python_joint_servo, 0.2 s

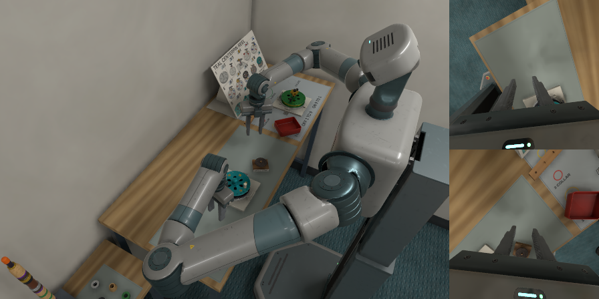R joints 66 50 -80 122 -108 90 122, 494 -240 105, 0 0 -100, -79 -61 0, 45. L joints 68 49 -86 133 71 -91 -23, 428 211 111, 0 0 -100, 96 -29 0, 45. Torso joints 835. Base. Camera 84 754 1139, 33 -59 -73, -87 -49 -1
right.servo_j([1.153, 0.874, -1.405, 2.124, -1.883, 1.570, 2.138])
right.gripper.move(0.045)
left.servo_j([1.188, 0.856, -1.500, 2.321, 1.235, -1.581, -0.406])
left.gripper.move(0.045)
torso.move(0.835)
base.move(0.000, 0.000, 0.000)

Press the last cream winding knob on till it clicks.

right.servo_j([1.153, 0.874, -1.405, 2.122, -1.883, 1.570, 2.136])
left.servo_j([1.181, 0.921, -1.500, 2.312, 1.230, -1.557, -0.476])
